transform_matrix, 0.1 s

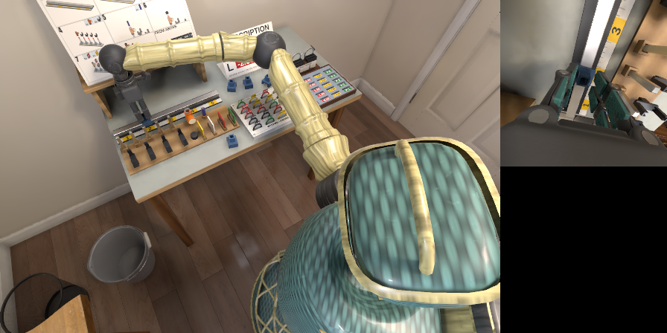R 815 -417 59, 0 1 -100, -69 72 0, 32. Base. Camera 232 148 817, 14 -49 -86, -97 -26 -1
matrix: -0.719 -0.695 0.004 0.815 -0.695 0.719 0.007 -0.417 -0.008 0.002 -1.000 0.059; gripper: 0.032
base: 0.000 0.000 0.000

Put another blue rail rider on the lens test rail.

matrix: -0.694 -0.720 0.004 0.806 -0.720 0.694 0.008 -0.425 -0.009 0.003 -1.000 0.071
